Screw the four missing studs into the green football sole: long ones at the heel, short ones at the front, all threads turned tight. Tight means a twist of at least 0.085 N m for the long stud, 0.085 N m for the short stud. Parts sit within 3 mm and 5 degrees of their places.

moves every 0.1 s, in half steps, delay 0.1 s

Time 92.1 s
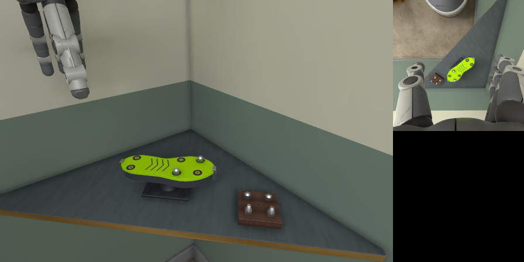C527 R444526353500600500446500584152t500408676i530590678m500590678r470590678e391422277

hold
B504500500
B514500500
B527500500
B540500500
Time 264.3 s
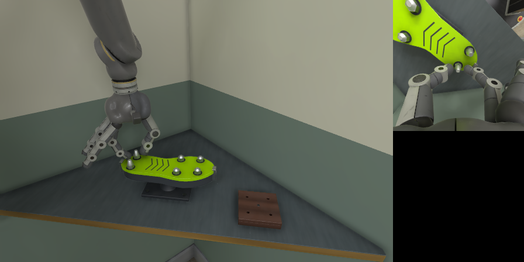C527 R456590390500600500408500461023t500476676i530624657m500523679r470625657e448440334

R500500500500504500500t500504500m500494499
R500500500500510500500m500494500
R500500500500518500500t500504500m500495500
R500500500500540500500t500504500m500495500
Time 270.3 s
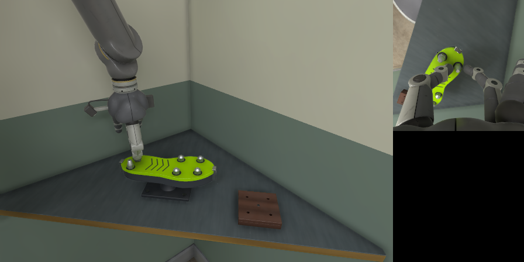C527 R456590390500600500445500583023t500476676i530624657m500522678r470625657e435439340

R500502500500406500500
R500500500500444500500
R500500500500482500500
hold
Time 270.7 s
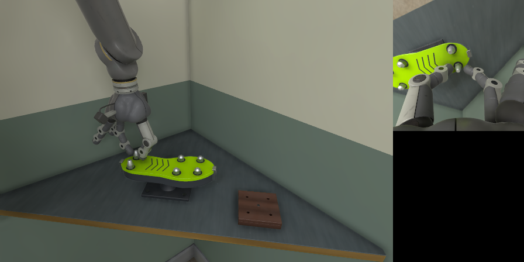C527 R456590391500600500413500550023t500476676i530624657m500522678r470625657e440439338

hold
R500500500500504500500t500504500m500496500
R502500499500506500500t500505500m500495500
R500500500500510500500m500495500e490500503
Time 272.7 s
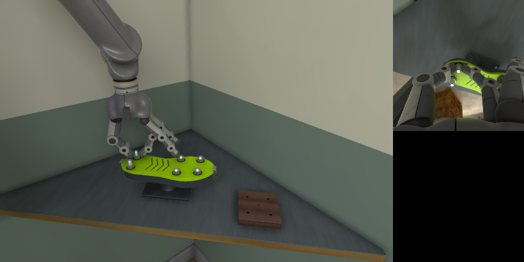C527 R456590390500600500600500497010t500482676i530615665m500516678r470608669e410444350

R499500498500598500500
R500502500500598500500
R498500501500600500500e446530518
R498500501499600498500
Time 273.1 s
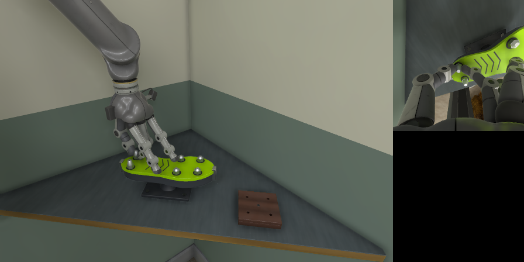C527 R456590390499600500569501427010t500482676i530615665m500516678r470608669e400449353

R498500501499600498500
R500496500500600500500
R500494500500592500500
R498496501500556500500t500502499m500492497
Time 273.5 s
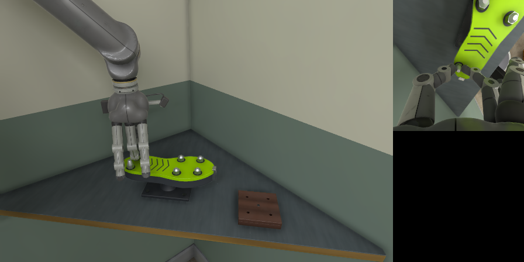C527 R456590390500600500500500400009t500483676i530615665m500516678r470608669e389456357

Rt500503499
Rm500493498
hold
R500498500t500502499m500495498
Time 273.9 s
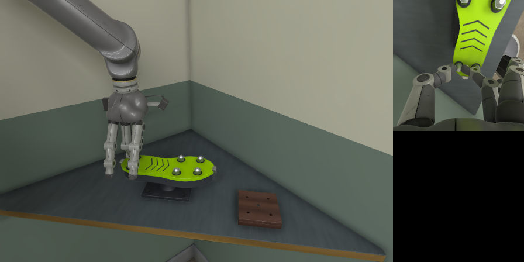C527 R456590390500600500492500400009t500483676i530615665m500516679r470608669e388457357

R500496500500496500500t500501500m500498499
R500492500500492500500t500499500m500501500
R500492500500478500500t500497500m500502500
R500494497500464500500t500496500m500503500
R502498499500446500500t500495500m500504500
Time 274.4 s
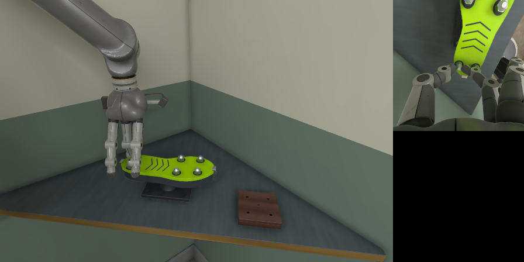C527 R456588391500600500504500400012t500482676i530615665m500517679r470608669e390454355

R500504500500428500500t500495500i500505496m500505500r500508495
R502504499500414500500t500496500i500507494r500512492
R500504497500406500500r500512491
R502504499500404500500i500505496r500508493
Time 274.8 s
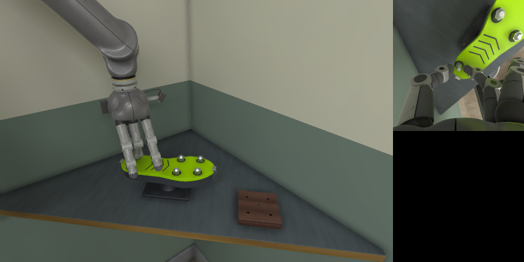C527 R456589390500600500559500419022t500477676i530619662m500522679r470618663e399448353

R500504500500404500500i500505496m500500499e543480487
R500504500501404502500r500503497
R500504500500402500500i500502498
R502500499500402500500i500502498
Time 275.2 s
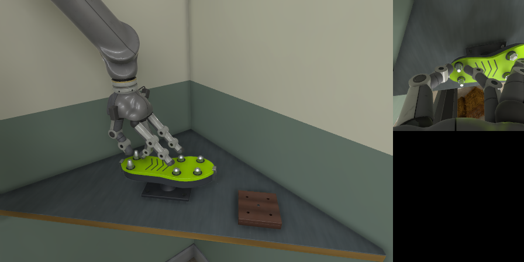C527 R456590390500600500598500482023t500476676i530623659m500522678r470624658e409444350

R500500500500404500500i500503497
R500500500500404500500
R500500500498410501500e533492490
R500500500498446501500
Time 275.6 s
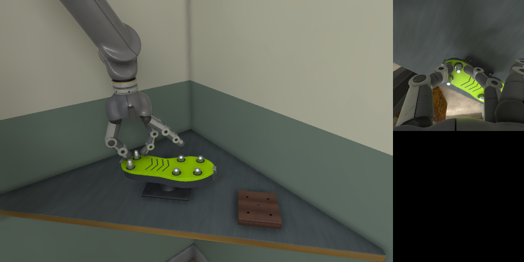C527 R456590391500600500584500555023t500476676i530622659m500522678r470624657e418441346

R499500498500484500500
hold
hold
Rt500504500i500502498m500497500
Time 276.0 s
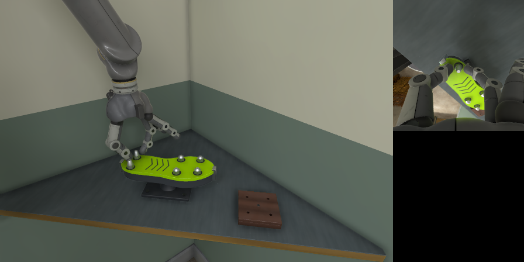C527 R456590390500600500574500567023t500476676i530622659m500522678r470624657e419441346

Rt500505500m500496500
R500502500t500505500m500496500
Rt500505500i500503497m500496500
R500500500500502500500t500505500m500496500
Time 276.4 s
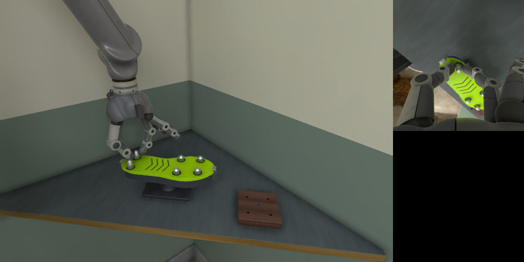C527 R456590390500600500575500567015t500480676i530621660m500519678r470624657e419441346

R500500500500504500500t500505500m500496500
R500500500500506500500t500502499m500497499
R500502500500512500500t500506497i500501499m500490496r500495504
R500508500500538500500t500510495i500497502m500484493r500493506
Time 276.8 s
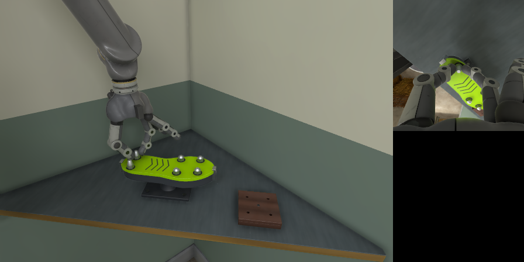C527 R456590390500600500577500564011t500482676i530621661m500517678r470624657e418441347

R500510500500564500500t500511495i500493505m500484493r500492506
R500510500500570500500i500493505m500484493r500492506
R500508500500568500500i500496503r500492506
R500508500500568500500r500492505
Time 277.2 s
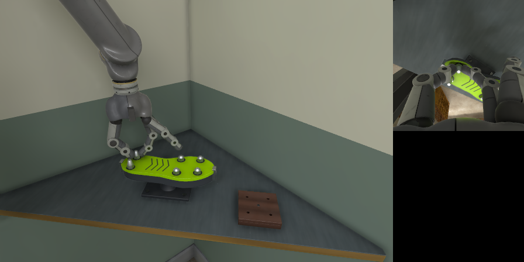C527 R456591390500600500597500523008t500484675i530608670m500516677r470615665e413443349

R500508500500568500500i500501499m500484494r500492505
R500508500500568500500r500492505e462518516
R499508498499568498500r500492505e460520517
R499508498499570498500i500503498r500492504e465520514
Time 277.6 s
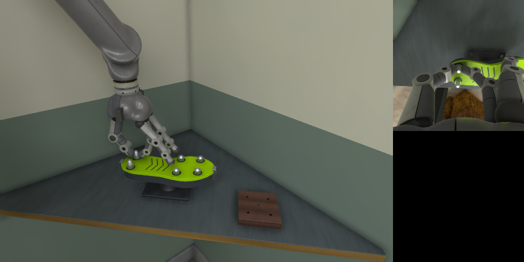C527 R456591390499600500596501472008t500484675i530604673m500516677r470605671e406446352

R499508498500564500500r500492504e470520513
R499508498500540500500t500507498m500488496e480514510
Rt500503499i500506496m500493498r500501499
Ri500509494r500508496
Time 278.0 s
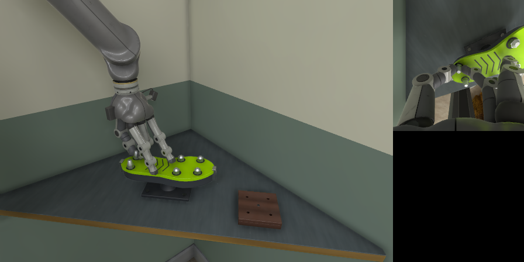C527 R456591391500600500579500439009t500484675i530605672m500516677r470596675e402448353

Ri500510493m500493498r500511494
R498508497500504500500i500508494r500510495
R498508497500514500500i500505496r500507496
R496508495498524501500
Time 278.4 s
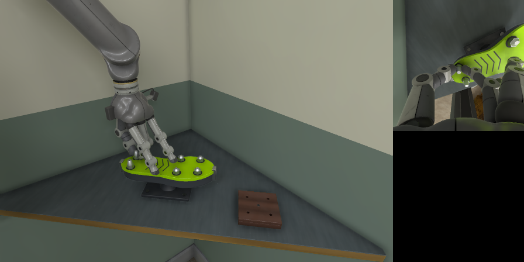C527 R457591391500600501578501437010t500483675i530613666m500517677r470608669e401449353

R496508495498522501500
R496508495498516501500i500504497r500502499
R495508494498524501500
R494508495498538501500r500501499
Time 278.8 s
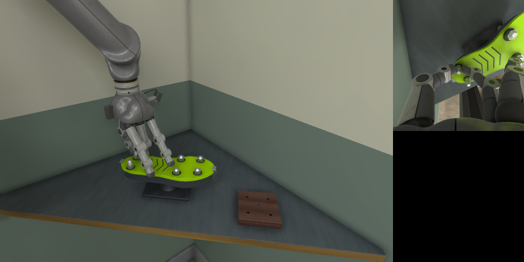C527 R457591391500600501567501426010t500483675i530615666m500516677r470611667e399450354

R492508496498544501500
R492508496500542500500
R489508496500526500500
hold
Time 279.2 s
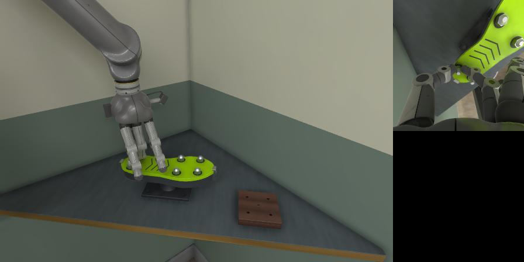C527 R457591391501600501542500409009t500483675i530617664m500516677r470612667e395452355

R490508497
hold
R490506497m500495499
R490504497t500501500m500498500
R490498497t500499500m500501500
R490488497t500498500m500502500
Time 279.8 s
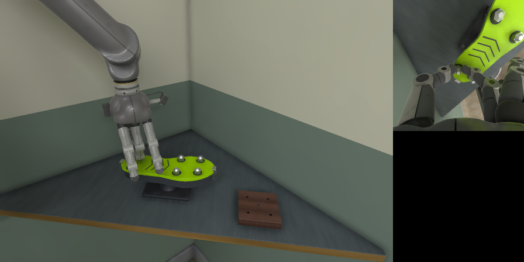C527 R457591391501600501541500409011t500482675i530617664m500517678r470612667e395452355

R494476499t500496500m500503500
R500462500t500495500m500504500
R500454497t500487500i500504497m500512500r500506496
R495448494t500480500i500506495m500520500r500509493
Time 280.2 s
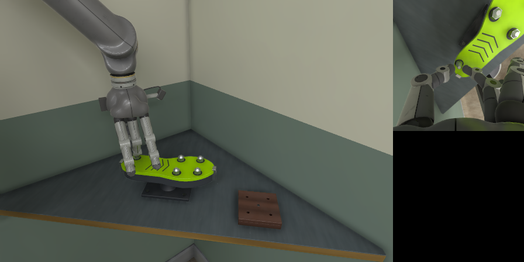C527 R456584390500600501541500409019t500478675i530617664m500521678r470612667e393447351

R492446489t500474500m500525500r500510493
R488452481t500472500i500505496m500527500r500507494
R486462478t500473500i500503497m500525500
R487474482r500502498
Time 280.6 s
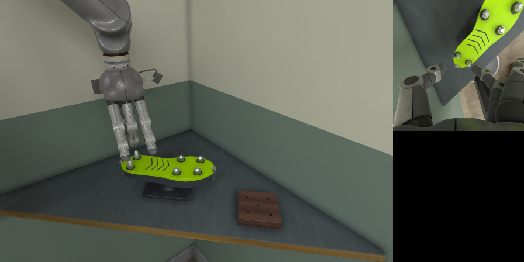C527 R454573387500600501541501409077t500450676i530622659m500550678r470623659e391440342

R489484486i500503497
R494490492i500504496r500501499
R496494495
hold
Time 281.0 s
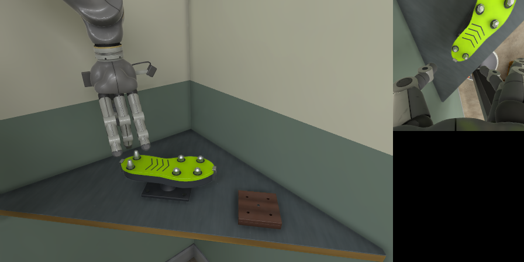C527 R452570385500600501541500409102t500436676i530622660m500562678r470624657e390437339

R499498498i500503497
hold
hold
Ri500503497
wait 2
Ri500503497
hold
Ri500503497
Ri500503497
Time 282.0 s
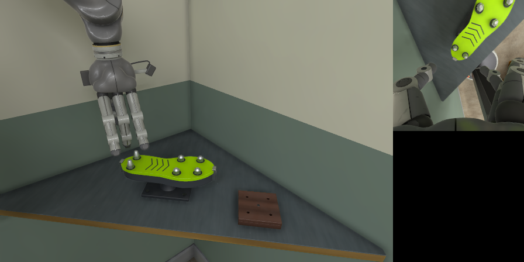C527 R451569384500600500541500409103t500436676i530618663m500562678r470624657e390437339

Ri500503497
Ri500503497
hold
Ri500505496
Ri500506495
Ri500506495
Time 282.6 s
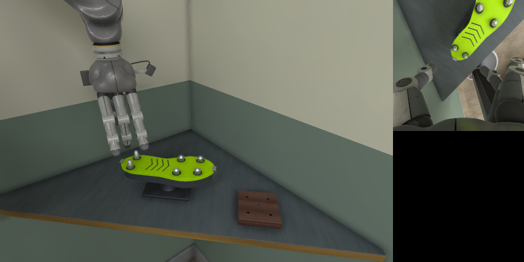C527 R451569384500600500541500409103t500436676i530618663m500562678r470624657e390437339

Ri500505496
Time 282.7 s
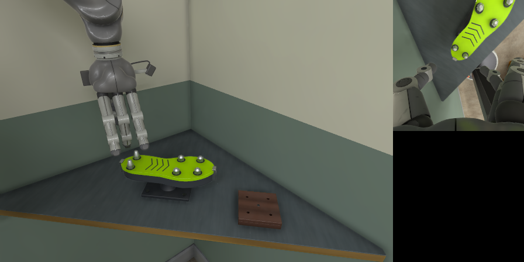C527 R451569384500600500541500409103t500436676i530619662m500562678r470624657e390437339

Ri500505496
Ri500504496
hold
Ri500503497
Ri500503497
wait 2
Ri500503497
hold
Ri500503497
Ri500503497
Ri500503497
Ri500507494
hold
Ri500507493
Ri500503497
Ri500502498
Ri500503498
done
